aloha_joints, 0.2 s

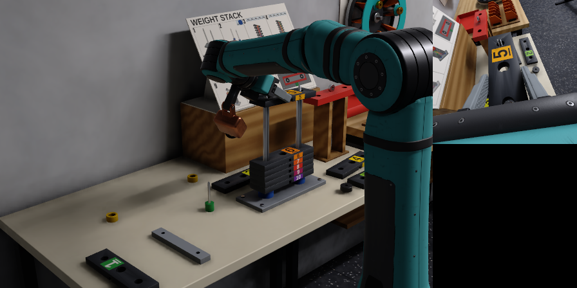R joints 8 -2 105 -60 73 -84, 642 -270 285, 6 -84 -54, -100 -6 0, 56. Camera -451 761 719, 75 -57 -35, -61 -79 -3
[0.144, -0.029, 1.840, -1.042, 1.265, -1.467, 0.51]

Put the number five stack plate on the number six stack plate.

[0.138, -0.028, 1.858, -1.063, 1.263, -1.442, 0.42]
